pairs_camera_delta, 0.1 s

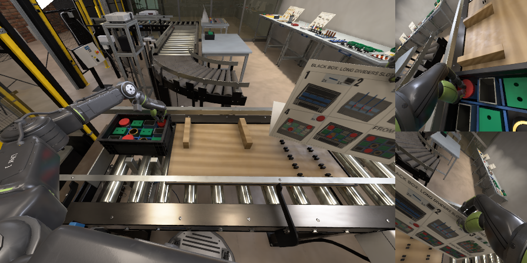R 533 -151 359, 3 60 80, 28 -77 57, 0, tips 13 41 123, 23 54 124, 3 53 125, -10 43 56, -22 42 51. L -193 -60 705, 0 68 74, -89 34 -31, 0, tips 13 -37 123, 19 -48 124, 7 -44 68, -10 -41 60, -22 -40 55. Base. Head 10 47. Camera 557, 0 -68 -73

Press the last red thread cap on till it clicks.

R: position x=+0 y=-1 z=+0 rotation rx=-0.1 ry=+0.0 rz=+0.0 thumb thumb_x=-1 thumb_y=+23 thumb_z=-11 index index_x=-2 index_y=-10 index_z=-5 middle middle_x=+2 middle_y=-14 middle_z=-8 ring ring_x=+0 ring_y=-1 ring_z=+0 little little_x=+0 little_y=+0 little_z=+0 | L: position x=+0 y=+8 z=+7 rotation rx=-0.2 ry=+0.0 rz=+0.2 thumb thumb_x=+2 thumb_y=-10 thumb_z=-4 index index_x=+2 index_y=+5 index_z=-3 middle middle_x=+0 middle_y=+0 middle_z=-2 ring ring_x=+0 ring_y=-1 ring_z=-2 little little_x=+0 little_y=-1 little_z=-2 | base forward=+0 left=+0 turn_left=+0.0
